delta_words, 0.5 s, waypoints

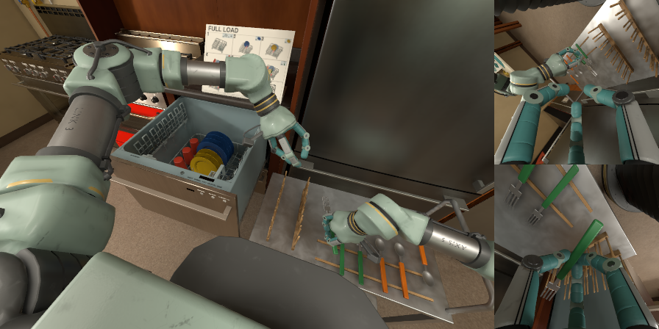R 268 599 243, -9 96 25, -100 -9 -1, 9, tips 0 -19 147, 7 6 145, -8 5 144. L 134 368 351, 53 77 -37, -63 64 44, 27, tips 0 21 146, 19 -11 147, -19 -11 147. Base. Head 20 48. Camera 920, 0 74 67, 100 0 0

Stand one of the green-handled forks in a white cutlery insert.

R left 21 up 47 away 18 tipaway 14 ccw 18 tipleft 3 close 9t500513494i497489496m501494498 L right 0t500499500i501500500m500500500 B500500500
